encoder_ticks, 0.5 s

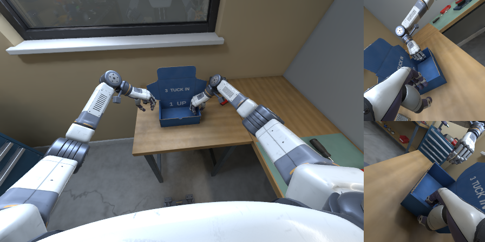R joints 61 18 -53 36 90 -80 -89, 650 -167 895, 0 0 -100, -8 100 0, 7, tips 15 33 124, 21 56 125, 4 55 125, -13 53 122, -27 52 110. L joints 51 20 -33 66 75 -84 -60, 631 120 986, 1 -7 -100, -13 99 -7, 28, tips 15 -25 124, 21 -68 126, 4 -68 125, -12 -69 122, -27 -71 109. Torso joints 797. Base. Head -7 52. Camera 124 -9 1501, 61 -7 -79, -12 -99 0
2736,2254,1449,2458,3068,1142,1031,7,15,33,124,21,56,125,4,55,125,-13,53,122,-27,52,110,2630,2280,1669,2803,2898,1093,1370,28,15,-25,124,21,-68,126,4,-68,125,-12,-69,122,-27,-71,109,797,0,0,2048,1972,2640

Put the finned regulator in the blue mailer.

2737,2254,1449,2458,3068,1142,1031,49,15,14,124,21,80,126,4,77,125,-13,80,122,-27,80,110,2630,2280,1669,2802,2898,1093,1369,28,15,-24,125,21,-69,126,4,-69,126,-12,-69,122,-27,-72,109,797,0,0,2048,1972,2640
